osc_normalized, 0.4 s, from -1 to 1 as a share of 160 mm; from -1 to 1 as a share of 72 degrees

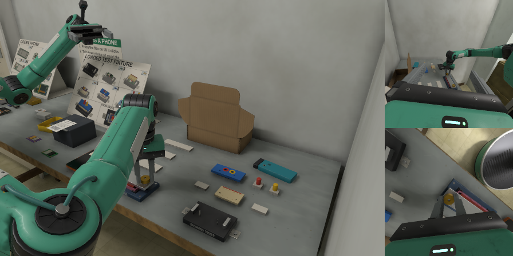R 569 -256 55, 0 -1 -100, -94 35 0, 25. L 605 173 380, -1 -100 -8, -100 1 -2, 110. Camera 317 -842 517, 52 73 -44, 82 -57 1

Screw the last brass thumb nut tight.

[-0.002, 0.002, 0.001, 0.000, 0.000, 0.000, 0.31, 0.000, 0.003, 0.000, 0.000, 0.000, 0.000, -1.00]
